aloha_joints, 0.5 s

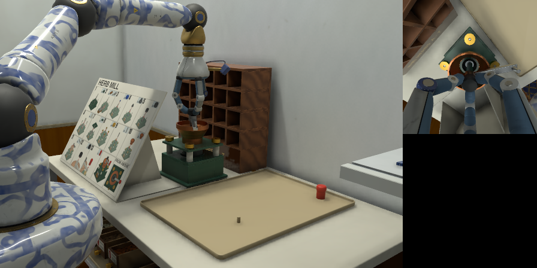R joints -52 56 -67 65 49 87 157, 589 205 1020, 0 0 -100, -95 -32 0, 22, tips 0 -19 145, 17 9 145, -16 10 145. Torso joints 527. Base. Camera -52 -717 1219, 57 79 -23, 81 -59 1
[-0.906, 0.972, -1.171, 1.130, 0.861, 1.522, 2.739, 0.16, 0.000, -0.019, 0.145, 0.017, 0.009, 0.145, -0.016, 0.010, 0.145, 0.527, 0.000, 0.000, 0.000]

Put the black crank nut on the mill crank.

[-0.906, 0.975, -1.176, 1.127, 0.867, 1.525, 2.775, 0.13, 0.000, 0.009, 0.127, -0.019, -0.010, 0.116, 0.017, -0.012, 0.117, 0.527, 0.000, 0.000, 0.000]
